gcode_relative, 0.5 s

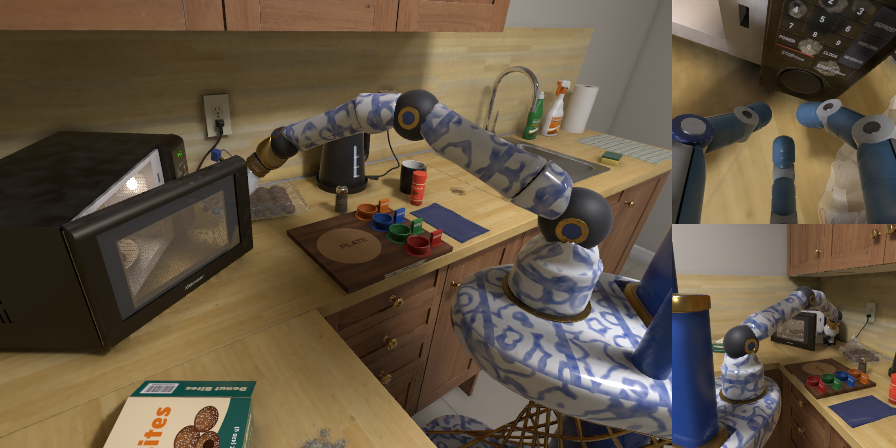R 830 -127 91, 72 25 -65, 14 -97 -21, 22, tips 0 -19 147, 17 10 146, -16 9 146. Base. Camera 364 668 543, 15 -86 -49, -98 -20 4

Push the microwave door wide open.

G91 G1 X-108.9 Y38.5 Z1.4 A-2.1 B4.5 C-0.4 S22.1
